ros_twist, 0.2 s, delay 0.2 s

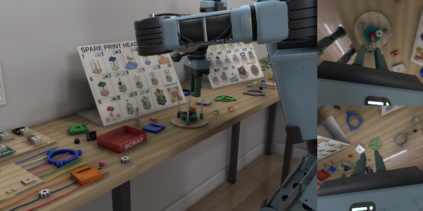R 401 -365 298, 0 0 -100, -57 -82 -1, 23. L 355 -8 111, 0 1 -100, 68 -73 -1, 25. Base. Camera -1 1096 429, 39 -87 -30, -91 -41 0

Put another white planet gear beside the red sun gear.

right_twist: {linear: {x: 0.000, y: 0.000, z: 0.000}, angular: {x: 0.00, y: 0.00, z: 0.00}}
right_gripper: {position: 0.023}
left_twist: {linear: {x: 0.002, y: -0.001, z: 0.001}, angular: {x: 0.00, y: 0.00, z: 0.00}}
left_gripper: {position: 0.000}
cmd_vel: {linear: {x: 0.000, y: 0.000}, angular: {z: 0.00}}
